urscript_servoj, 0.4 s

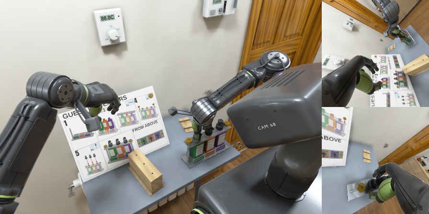R joints 115 25 -107 124 81 -100 137, 403 -109 1054, -1 0 -100, 74 -67 -1, 44, tips 15 17 124, 23 76 125, 6 76 125, -10 41 64, -22 40 58. L joints 118 67 -78 109 113 -70 -29, 443 224 1268, 43 0 -90, -30 94 -14, 31, tips 15 -24 124, 24 -70 125, 6 -70 125, -10 -40 66, -21 -39 60. Torso joints 452. Base. Camera -63 295 1625, 73 -37 -58, -48 -87 -4
servoj([2.0082, 0.4321, -1.8619, 2.1601, 1.4151, -1.7469, 2.3848]) # right
rq_move(138) # right
set_thumb([0.015, 0.017, 0.124]) # right
set_index([0.023, 0.076, 0.125]) # right
set_middle([0.006, 0.076, 0.125]) # right
set_ring([-0.010, 0.041, 0.064]) # right
set_little([-0.022, 0.040, 0.058]) # right
servoj([2.0547, 1.1655, -1.3621, 1.8973, 1.9657, -1.2281, -0.5101]) # left
rq_move(173) # left
set_thumb([0.015, -0.024, 0.124]) # left
set_index([0.024, -0.070, 0.125]) # left
set_middle([0.006, -0.070, 0.125]) # left
set_ring([-0.010, -0.040, 0.066]) # left
set_little([-0.021, -0.039, 0.060]) # left
set_torso([0.452])
set_base([0.000, 0.000, 0.0000])

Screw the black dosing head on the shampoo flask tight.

servoj([2.0908, 0.4951, -1.7911, 2.1857, 1.4198, -1.7341, 2.1006]) # right
set_thumb([0.016, 0.017, 0.124]) # right
set_index([0.024, 0.076, 0.125]) # right
set_ring([-0.010, 0.040, 0.066]) # right
set_little([-0.021, 0.040, 0.059]) # right
servoj([2.0550, 1.1651, -1.3620, 1.8980, 1.9654, -1.2281, -0.5090]) # left
rq_move(171) # left
set_index([0.023, -0.070, 0.125]) # left
set_middle([0.006, -0.069, 0.125]) # left
set_little([-0.021, -0.040, 0.059]) # left
set_base([0.000, 0.000, -0.0001])
